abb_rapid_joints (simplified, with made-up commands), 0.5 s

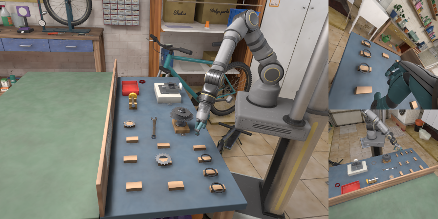R joints 0 34 54 117 -37 11 0, 315 372 884, 0 0 -100, 25 97 -1, 29, tips 12 10 91, 13 69 92, 5 36 62. Torso joints 533. Base. Camera 278 1112 1377, 22 -85 -48, -96 -28 6
MoveAbsJ [-0.5,33.8,53.8,116.8,-37.1,11.3,0.4], v10, fine, tool0;
g_MoveTo 29.4;
Set_thumb [12.5,10.4,91.0];
Set_index [12.7,68.7,91.7];
Set_middle [5.5,36.1,62.2];
Set_torso [532.8];
Set_base [0.0,0.0,0.0];

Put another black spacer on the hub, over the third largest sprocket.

MoveAbsJ [-28.5,39.8,33.2,108.9,-40.6,4.1,9.2], v300, fine, tool0;
g_MoveTo 29.5;
Set_thumb [12.0,9.9,90.9];
Set_index [12.3,69.4,91.1];
Set_middle [5.5,36.2,61.6];
Set_base [-0.1,0.1,0.0];
